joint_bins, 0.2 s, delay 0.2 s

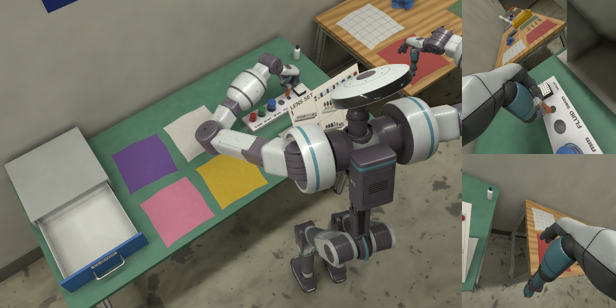R joints 70 107 -50 131 70 -52 47, 517 -503 281, 0 0 -100, 99 -15 0, 119, tips 21 -14 152, 30 130 154, 6 130 155. L joints 78 35 -61 102 72 -66 -16, 687 -1 102, 1 1 -100, -31 95 0, 13, tips 21 -39 153, 30 -74 154, 6 -70 154. Torso joints 474. Base. Camera -620 606 1742, 52 -11 -85, -28 -96 -5

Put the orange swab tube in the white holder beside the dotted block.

128 128 128 128 128 128 128 255 128 128 128 128 128 128 128 128 128 126 128 128 128 127 130 127 0 128 128 128 128 128 128 128 128 128 128 128 128 128
